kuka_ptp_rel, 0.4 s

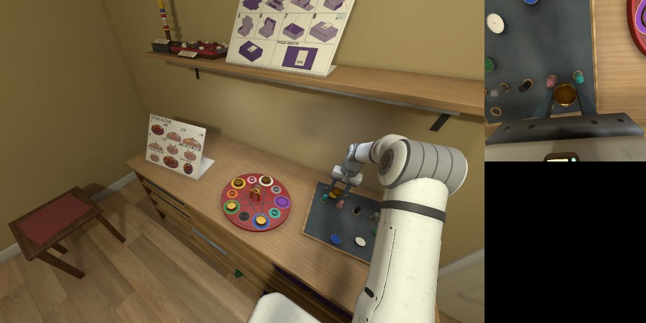R joints -10 46 81 0 52 10, 688 108 105, 1 0 -100, 0 100 0, 46. Torso joints 483. Base. Camera -6 196 743, 63 42 -65, 55 -83 0

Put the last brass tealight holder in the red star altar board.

PTP_REL {A1 -8.57, A2 -3.72, A3 7.87, A4 -0.12, A5 -4.15, A6 8.65}
GRIP(35.7)
